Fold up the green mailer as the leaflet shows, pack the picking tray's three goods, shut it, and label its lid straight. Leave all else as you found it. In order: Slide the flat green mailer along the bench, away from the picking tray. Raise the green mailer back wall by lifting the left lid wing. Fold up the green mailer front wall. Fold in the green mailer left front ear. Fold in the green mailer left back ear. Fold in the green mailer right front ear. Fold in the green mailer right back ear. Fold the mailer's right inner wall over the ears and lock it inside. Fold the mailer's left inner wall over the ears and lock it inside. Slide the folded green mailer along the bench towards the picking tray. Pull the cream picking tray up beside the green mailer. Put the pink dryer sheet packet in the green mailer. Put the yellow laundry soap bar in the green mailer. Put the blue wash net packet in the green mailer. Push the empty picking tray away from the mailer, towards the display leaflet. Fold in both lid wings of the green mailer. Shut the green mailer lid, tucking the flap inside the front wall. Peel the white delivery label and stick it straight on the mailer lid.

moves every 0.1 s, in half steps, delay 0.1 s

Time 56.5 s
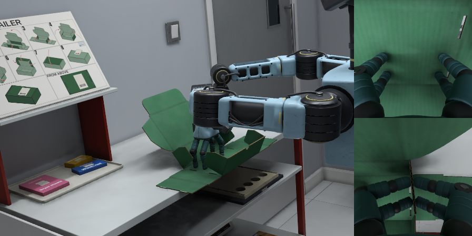C515 R526627667495600504561500579001t519490610i519507609m481510609r481493609e606572665 L511635629500600500439500421081t519549631i519451631m481452631r481548631e514574553

Rt500508495i500493494m500490494r500506494 L502510498
R500502500500500502500t500511492i500489489m500485489r500511489 L502494498m500500501
R504500498507500510500t500510492i500488489m500486489r500512489 L502452498
R510500495515500519500m500487490r500511491 L502408496t500495499i500504500m500506498r500495499
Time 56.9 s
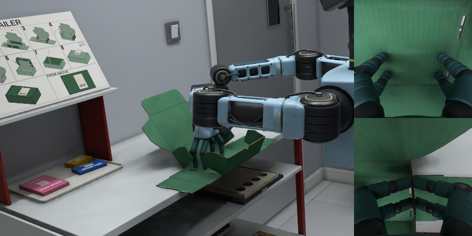C515 R526628668493600505561500579000t519493608i519506608m481508607r481495607e607572666 L511634629500600500438500421085t519548631i519447631m481452631r481548631e514573553

R519502487526500531500 L499382486t500489489i500511495m500511488r500489488
R523504483532500538500t500509494m500488491e570488536 L492394466t500486485i500511494m500513486r500488487
R519504483528500537500e555488527 L472440429t500485483i500515486m500515483r500485483
R513504485520500529500 L459486402t500489488i500516484m500512487r500488487
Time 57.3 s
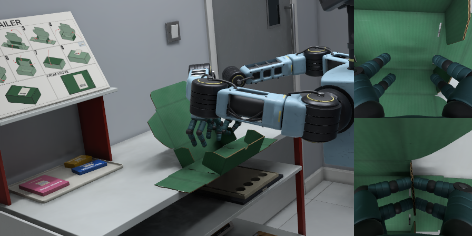C515 R529628666476595520562499579000t519493608i519506608m481507607r481495607e615570671 L510617626500600500439500421062t519535620i519458627m481464621r481537622e513566550

R505504490511500515500 L461512408t500495495i500514486r500491490
L475514437t500497497i500509490r500496496
L488508471i500503496r500498498
R504500500 Li500502498m500501499r500499499
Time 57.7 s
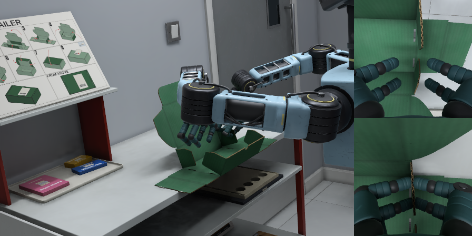C515 R529628665467591526562500579000t519493608i519506608m481507607r481495607e621569673 L504618612500600501438500421037t519526611i519474611m481474611r481527611e508565535

Lt500496498i500506498m500507497r500493497
Lt500499500i500501500m500501500r500499500
L502500496t500501500i500499499m500499500r500501500
Ri500488488 Li500498500
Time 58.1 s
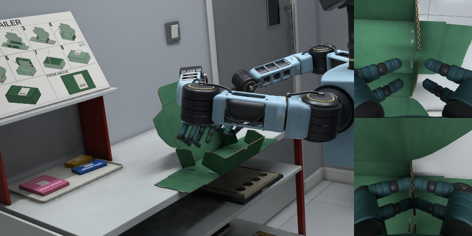C515 R529628665467591526561500579000t519493608i519506608m481507607r481495607e621569673 L504618612500600500438500421033t519525610i519476610m481476610r481524610e508566535

Lt500501500
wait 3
R504498500
hold
hold
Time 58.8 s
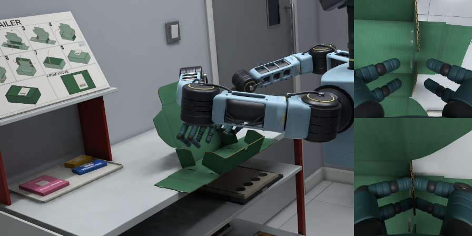C515 R530628665467591526561500579000t519493608i519506608m481507607r481495607e621569674 L504618611500600500438500421035t519526610i519475610m481474610r481526610e508566535

hold
L499528490485502483500
Rt500509493m500488492 L497556484472504465500t500496499i500504499m500504499r500496499
L497568484472504463500
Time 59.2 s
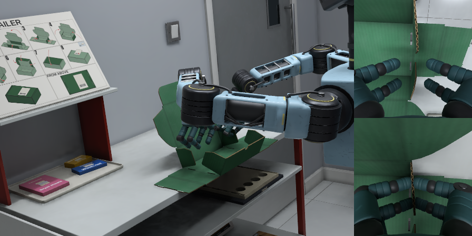C515 R530628665467591526562500579000t519493608i519506608m481507607r481494607e621569674 L504622610509599493438500422034t519525610i519475610m481475610r481525610e508568538

L497558490481504477500t500496499m500504499
L502542494492502490500t500495500i500505500m500505500r500495500
L502532496t500495500i500505500m500505500r500495500
L502522498t500495500i500505500m500505500r500495500
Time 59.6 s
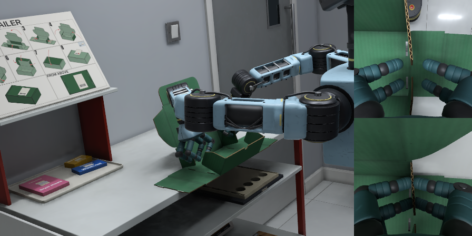C515 R530628665467591526561500579000t519493608i519506608m481507608r481494607e621569674 L504630609520597484436500423024t519520609i519480609m481480609r481521609e509573542

L502516498t500495500i500505500m500505500r500495500
Lt500495500i500505500m500505500r500495500
Lt500495500i500505500m500505500r500495500
Lt500495500i500505500m500505500r500495500
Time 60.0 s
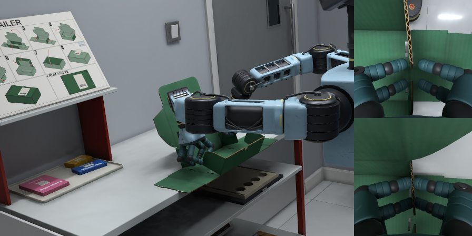C515 R530628665467591526561500579000t519493608i519506608m481507608r481494607e621569674 L504633609519597484436500423010t519513609i519486609m481486609r481514609e509574542

Lt500495500i500505500m500505500r500495500
Lt500495500i500505500m500505500r500495500
Lt500495500i500505500m500505500r500495500
Lt500500501i500501500m500505500r500495500
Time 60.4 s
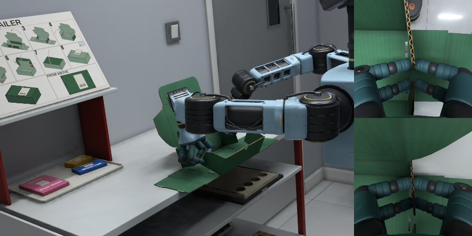C515 R530628665467591526561500579000t519493608i519506608m481507608r481494607e621569674 L504633609519597484436500423000t519507609i519491610m481492609r481509609e509574542

Lt500499499i500502498m500501499r500499499
Lt500497497i500506495m500504496r500496496
Lt500494495i500509493m500507493r500492493
Lt500494495i500510493m500509493r500491493
Rt500507495i500490491m500491494r500508494 Li500509494m500508494
Rt500502498i500496497m500497498r500503498 Li500508494r500493494
Rt500499500i500501500m500501500r500499500
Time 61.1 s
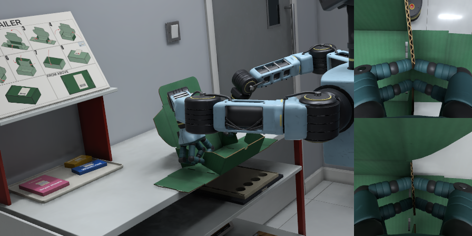C515 R530628665467591526562500579000t519493608i519506608m481507608r481494607e621569674 L504633609519597484436500423000t519506608i519493608m481493608r481507608e509574542

Rt500497500i500503500m500503500r500497500
Rt500495500i500505500m500505500r500495500
R502500498t500485500i500517500m500517500r500482500
Rt500485500m500515500
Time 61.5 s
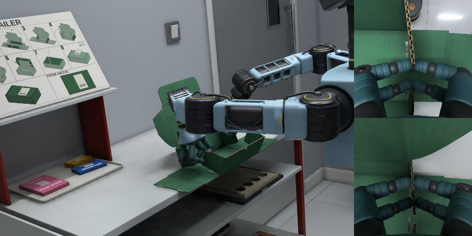C515 R530628665467591526561500579006t519489608i519510608m481512608r481490608e621569674 L504633609519597484436500423000t519506608i519493608m481493608r481507608e509574542

Rt500490501i500511501m500510501r500488501
hold
Rr500499501
hold
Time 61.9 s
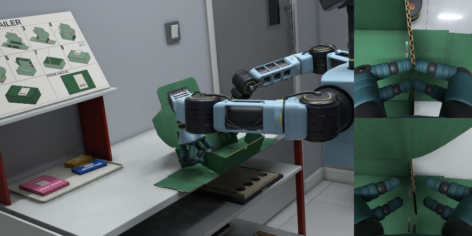C515 R530628665467591526562500579032t519476610i519524609m481524609r481476609e621569674 L504633609519597484436500423000t519506608i519493608m481493608r481507608e509574542

hold
R502498498t500497502i500504502m500503502r500497502
R502494498t500495504i500506504m500505504r500495504
R504488498i500505504
R506468498
R510448495
R512432495
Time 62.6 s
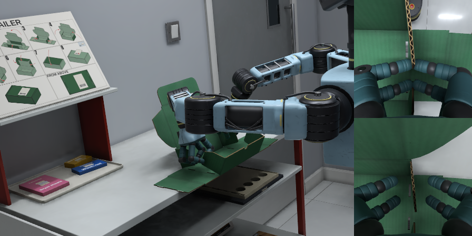C515 R530625665467591526562500579042t519471613i519529613m481529613r481471613e622568674 L504633609519597484436500423000t519506608i519493608m481493608r481507608e509574542

R512430493
R508450496
hold
hold
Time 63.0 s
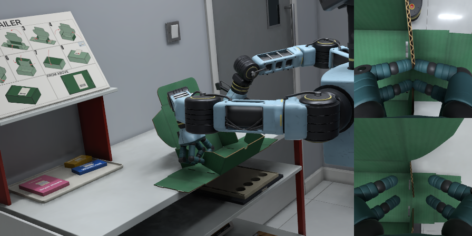C515 R532615664466591526561500579042t519471613i519529613m481529613r481471613e623564674 L504633609519597484437500423000t519506608i519493608m481493608r481507608e509574542

hold
hold
R552488505484500509500 L502512502508500510500
R605480515467500518500 L504524508517500519500t500496497i500506496m500506496r500495496
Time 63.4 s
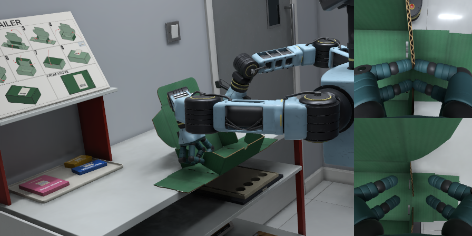C515 R532615665467591526562500579042t519471613i519529613m481529613r481471613e623564674 L504633609519597484436500423000t519506608i519493608m481493608r481507608e509574542

R645472523455500524500 L507534510521500525500t500497498i500505497m500505497r500495497
R654474526451500525500 L508542510519500525500t500497499i500504499m500504498r500496498
R643490525447498525500 L502546506515500519500e493508482
R629514517443496523500 L496544502511500513500t500497499i500503499m500503498e497506488
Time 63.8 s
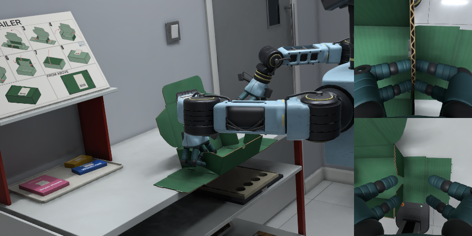C515 R556610668454589503559529575042t519471613i519529614m481529613r481471613e660571677 L504638611505600496437500423000t519507608i519493608m481493607r481508608e507575537

R613548510435490523500e646542449 L496534500508500508500
R598576507433486523500 L498522498506500506500r500496498
R576576506441486521500 L498514498506500508500i500504498
R554566507455490516500 L498512498509500512500
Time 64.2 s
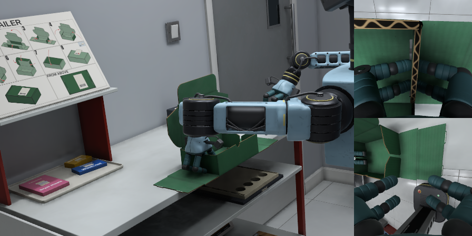C515 R575618669443576468548562561042t519471613i519529614m481529613r481471613e682577669 L504641611500600501437500423000t519506607i519492607m481493607r481507608e507574535

R530538504473494511500 L498510498509500512500t500498500i500504499
R512518501 L498510496506500508500
L498510496504500504500r500496497
hold
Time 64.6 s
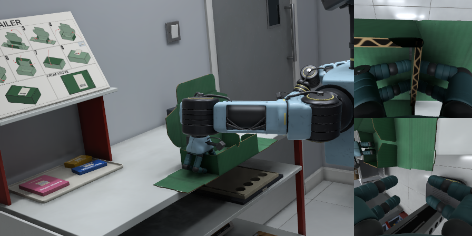C515 R580625670439565455542575552042t519471613i519529614m481529613r481471613e684578668 L504641612494600505436500423000t519506607i519492607m481493608r481508608e506573533

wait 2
L500512498500500502500
Lt500499501i500503500
R498498496
hold
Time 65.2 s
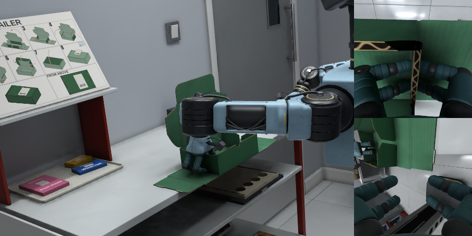C515 R580625670440566455542575552042t519471613i519529614m481529613r481471613e684578668 L504641612494600505436500423000t518506607i519492607m481493608r481507608e506573533

hold
hold
R494538500498500500500
R488574501496500502500
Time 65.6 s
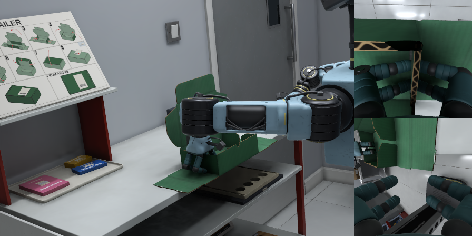C515 R580626670440565454542575552042t519471613i519529614m481529613r481471613e684578668 L504641612494600505436500423000t518506607i519492607m481493608r481507608e506573533

R480586493496502502500
R471568481496502504500 Li500503501m500504497r500495497
R460538466
R452508458
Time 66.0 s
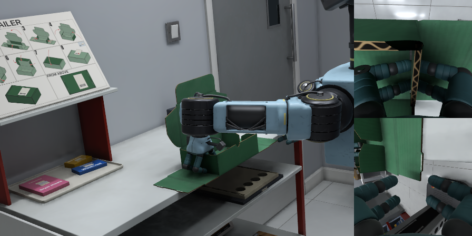C515 R575639667438563453541577549042t519471613i519529614m481529613r481471613e678580671 L504641612494600505436500423000t518506607i519492607m481493607r481507608e506573533

R460460464504500496500 L498512496
R473418475508500494500
R477394477512502491500
R469388472512502491500
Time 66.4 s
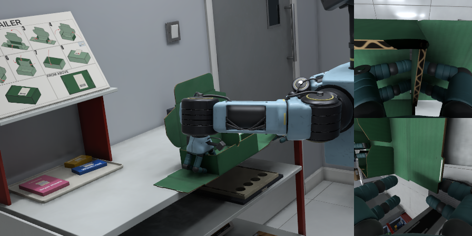C515 R570628662440566455543574552043t519471613i519530614m481529613r481471613e677579672 L504641612494600505436500423000t518506607i519493607m481493607r481507608e506573533

R456396458511500489500e463472516 Le502504500
R447406447511498489500 Lt500499501i500502502m500505497r500495496
R439420435513500489500i500499499
R430432425512500491500
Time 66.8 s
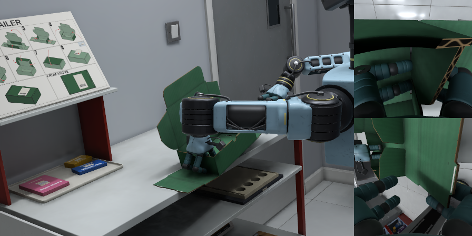C515 R561611654445573460548567557043t519471613i519530614m481529613r481471613e668574676 L504640612494600505436500423000t518507608i519493606m481493607r481508608e506573533

R424450416512500491500
R422468414512500491500 Li500500503m500504497r500494495
R443484437 Lt500496499i500502501m500503500r500496498
R477496473
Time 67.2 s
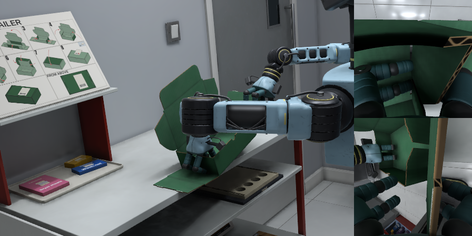C515 R549605641449579466552560561042t519471613i519530614m481529613r481471613e651568678 L504641611494600505436500423000t518507608i519494606m481493607r481508608e506573533

R523512527496500504500
R562528571494500506500
R581534604495502510500
R580532618501508512500
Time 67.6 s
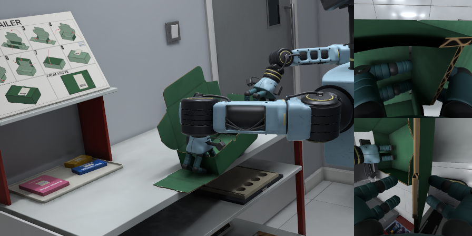C515 R556608650446576464550563560042t519471613i519529613m481529613r481471613e662572677 L504641611494600505436500423000t518507608i519493606m481493608r481508609e506573533

R565526631509516518500 Li500503500m500503498r500495497
R551518640517524523500
R539518642523528527500
R533526637525530525500
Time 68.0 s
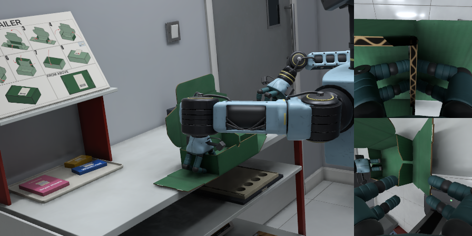C515 R566612674433570477548565559042t519471613i519529613m481529613r481471613e678576672 L504641611494600505436500423000t518506607i519492607m481493608r481508609e506573533

R518558611525522513500 Lt500498501i500504499m500504497r500496497
R504584582520512499500
R498574544514504493500
R497542520
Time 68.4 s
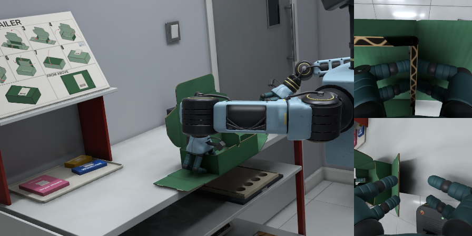C515 R568623690428569492551560561042t519471613i519529613m481529613r481471613e679578671 L504641611494600505436500423000t518506608i519492607m481493608r481508608e506573533

hold
hold
hold
R482516493504500496500 Lt500498500i500507496m500506495r500494496
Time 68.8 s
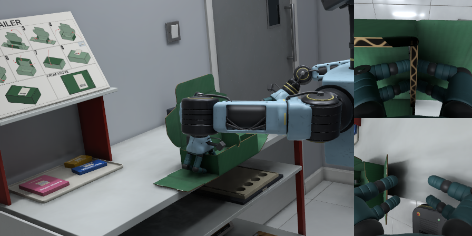C515 R568625691429570493552559562042t519471613i519529613m481529613r481471613e679578671 L504641611493600505436500423000t518506608i519492607m481493608r481508608e506573533

R465526486508500494500e465496518 Lt500494497i500512491m500511490r500489491e502506502
R453520478 Lt500490493i500517485m500516484r500484485
R452498470500500500500 Lm500516484r500484485
R454476462494500504500
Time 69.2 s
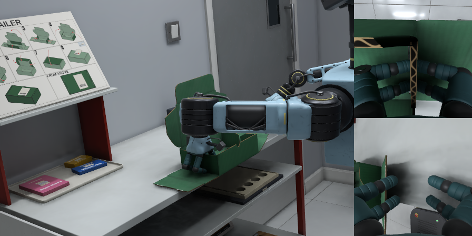C515 R562628689431572495553556564042t519471613i519529613m481529613r481472613e675578673 L503641611494600505436500423000t518506607i519494606m481494607r481507607e506573533

R452464452490500508500 Lm500515485
R443456443r500493505
R439456433498502502500r500490507
R436458431504502498500r500492506e449480515
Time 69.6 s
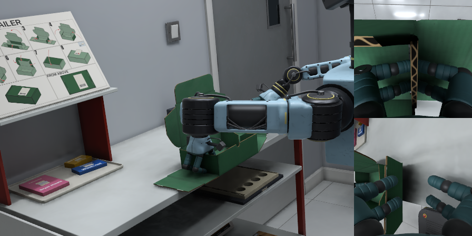C515 R553620680428568490550562561042t519471613i519529613m481529613r481472612e668577676 L504641611494600505436500423000t518506607i519494606m481494606r481507607e506573533

R438460429508502494500r500494504
R440468427517500487500 L500510498
R440478427525500481500
R440496429531500474500r500499500
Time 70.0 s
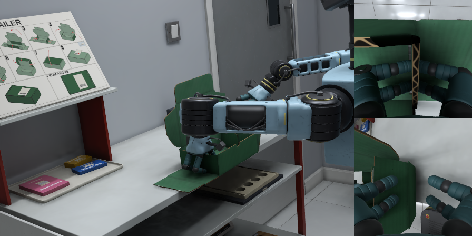C515 R544614669431572495553555564042t519471613i519529613m481529613r481468615e660573678 L504641611494600505436500423000t518506606i519494606m481494606r481507607e506573533

R443512433535502472500 Lt500490496r500484487
R453534444533502474500r500500499e387470492 L500502498
R466552458529500479500t500503497i500497497m500497497r500503497e405480487 L500496498
R481560475527500479500r500503497 L500496498
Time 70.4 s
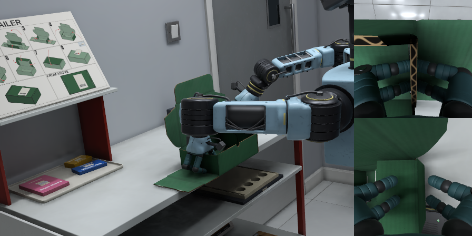C515 R534619658445582512561530573040t519472613i519528612m481529613r481472613e636566677 L504641611494600505436500423000t518506608i519494607m481494606r481507607e506573533

R491558488527500477500r500502497 Lt500490493i500516484
R500548496523500481500t500501499i500497499m500498499r500502499
R502540498519500485500t500503498i500495498m500495498r500505498
R502534500515500489500
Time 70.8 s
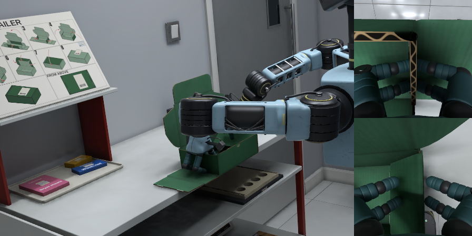C515 R533628657455586524563513576033t519475610i519524610m481525610r481475610e627566675 L503640611493600505436500423000t518506608i519494607m481494606r481507607e506573533

R502532502511500489500t500504499i500497499m500501500r500499500
R502526502510500492500t500505500i500496500r500498501 Li500517482
R504520504508500492500t500503500i500500501m500499499r500500501
R506514506508500494500t500502498i500495497m500492496r500507497
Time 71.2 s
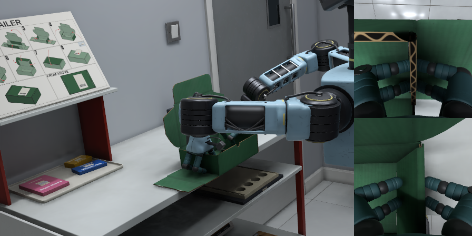C515 R533632657459587529564504577025t519480609i519521609m481525610r481475609e623567674 L503640611493600505436500423000t518506608i519494607m481494606r481507608e506573533

R506510506506500496500t500505496i500489493m500486492r500514493
R506506506t500508493i500484489m500483489r500518489
R506502506502500498500t500509493i500484488m500484488r500518487
R506500504i500487491m500487491r500516489
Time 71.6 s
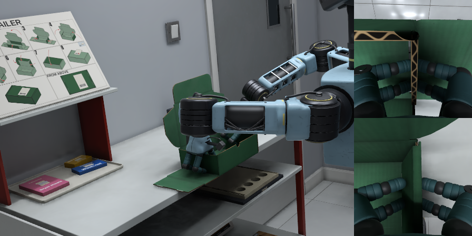C515 R534634659461587531564501577014t519484607i519515605m481515605r481481607e622567674 L503640611493600505436500423000t518506608i519494607m481494606r481507607e506573533

R506500502
Rt500505495i500490493m500491493r500514491
R504500500502498500500t500510493i500489495m500489495r500513494
Rt500510493i500490497m500490497r500511496 Li500516482m500515486r500485488
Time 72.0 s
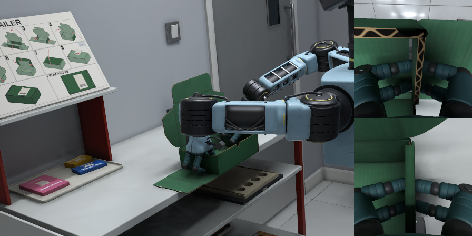C515 R535634659462587531564501576005t519487606i519508601m481509602r481489603e623567674 L503640611493600505436500423000t518507608i519494607m481494606r481507608e506573533

hold
Ri500490494m500490494r500512493
L502500500
Rr500512491
hold
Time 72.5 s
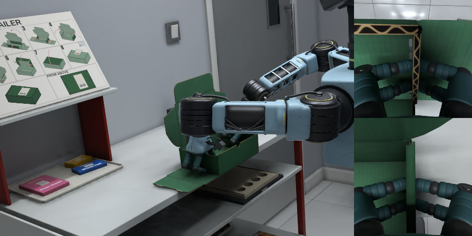C515 R535634659462587531564501577003t519489606i519508604m481508604r481489605e623567674 L503640611493600505436500423000t518507608i519494606m481494606r481507608e506573533

hold
hold
hold
hold
Li500516480
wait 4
R504500500
hold
hold
hold
Rt500507494i500492496m500492494r500509494
Rt500502498i500497499m500497498r500503498
Rt500499500i500501500m500501500r500499500
Lr500485489
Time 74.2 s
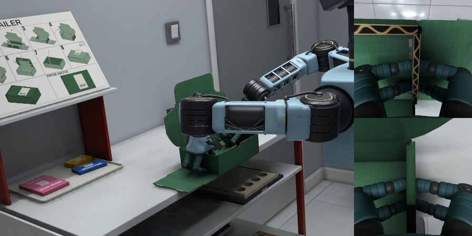C515 R535634660462587532564500577005t519488607i519509604m481509604r481488606e623567674 L503640611493600505436500423000t518507608i519494606m481494607r481507608e506573533

R500498500502500502500
R498494502506500506500
R494492504511500511500
R492490508515500517500
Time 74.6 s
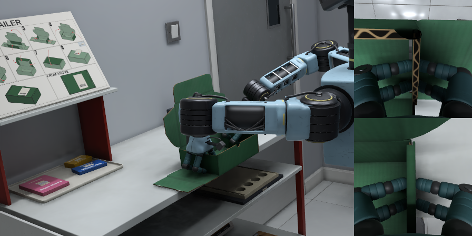C515 R535633660460585533564500577007t519487607i519510605m481510605r481487606e623567674 L503640611493600505436500423000t518507608i519494606m481494607r481507608e506573533

R490492508515500517500t500501499i500499499
R494500506511500513500
R496510504507500510500
R500518502t500502498
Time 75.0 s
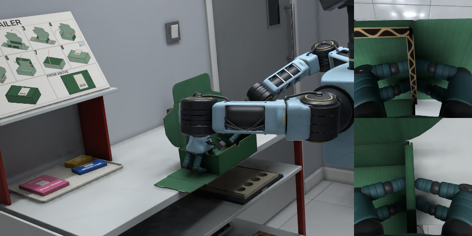C515 R533633661453579539564500577007t519486607i519510604m481510605r481487606e624568674 L503640611493600505437500423000t518506608i519494606m481494607r481507608e506573533

R500520500502500502500i500499498
R502522498r500501499
R502524500i500499499
hold
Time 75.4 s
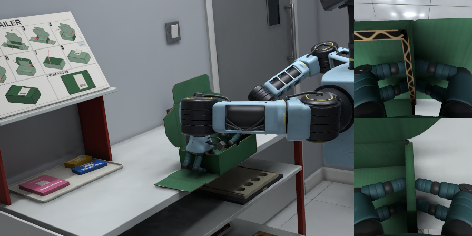C515 R533634661452578540564500577007t519487606i519509603m481510605r481487605e623568674 L504640611493600505437500423000t518506608i519494606m481494607r481507608e506573533

R502516502t500502499m500498499r500501500
R502502502
R502486502i500499500
R500484502
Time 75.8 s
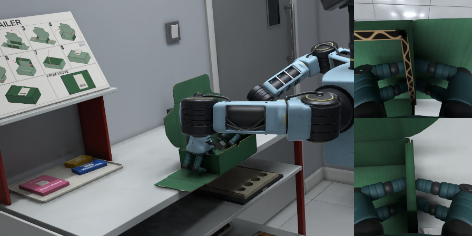C515 R533634661453580538564500577006t519487606i519509603m481510605r481487605e623568674 L504640611493600505437500423000t518506608i519494606m481494607r481507608e506573533

R500486500i500499500r500502499
hold
Rm500497498
Rt500503499
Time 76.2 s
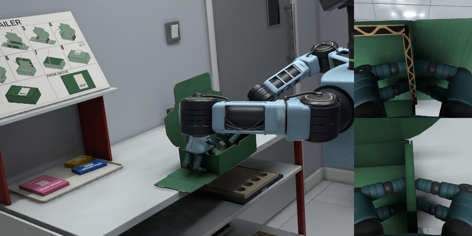C515 R533633662452578540564500577007t519487606i519510604m481510605r481488606e624568674 L503640611493600505437500423000t518506608i519494606m481494607r481507608e506573533

Lt500492495i500514485m500512490r500489492
R500494500498498496500 Lt500497499i500505496m500504497r500496498
R498490502494496492500 L502498498t500501500i500499500m500499500r500501500
R494488502490494491500e496486496 Lt500503500i500497500m500497500r500503500
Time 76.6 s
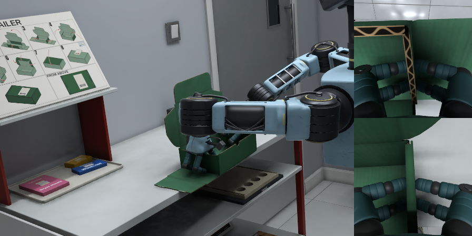C515 R533632662453579539564499577006t519487607i519510604m481510605r481488606e624568674 L503640611493600505437500423000t518507608i519493607m481493608r481507609e506573533

R494488502489494489500 L502492498t500501499i500500499m500500499r500500499
R494486500489494489500t500502498m500496497 L502464500t500502500i500499499m500499499r500501499
R496486500489494489500t500501500i500501503m500499501r500501501 L502434500t500510500i500491500m500491500r500509499
R498488498492496492500t500505498i500494499m500493497r500507497 L500410500t500519503i500478505m500478504r500522502
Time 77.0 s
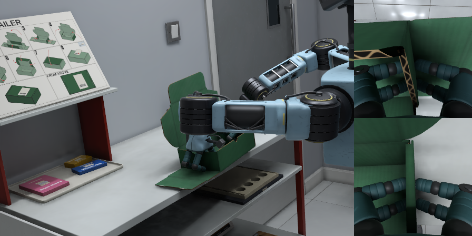C515 R531630662458585532560500580006t519487607i519510604m481510605r481488606e623565674 L503635611493600505436500423006t518511608i519490607m481490608r481511609e506571532

R500494500496498494500t500509494i500488493m500487492r500514491 L500406496502504500500t500520504i500480506m500480505r500521504
R500496500498500498500t500510492i500486489m500485488r500515487 L495422486504526500500t500512504i500487505m500487504r500513504
Rr500515488 L489444477506552500500i500495503
Rt500509493m500487489r500514488 L480464467508574502500t500501501m500498501r500501501
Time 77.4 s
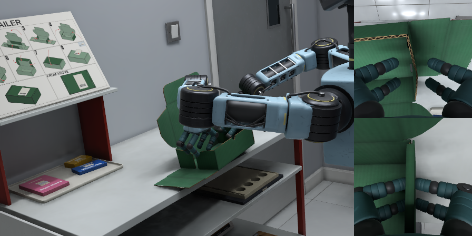C515 R531629662460587530559500580003t519489607i519508605m481509606r481489606e623565674 L503622610494600508430501428040t518528613i519472612m481472612r481528612e506566530

Ri500488490 L478476461510586501500m500499501
L476484459510590501500
L476486459510592501500
R502500498 L478486459512592501500
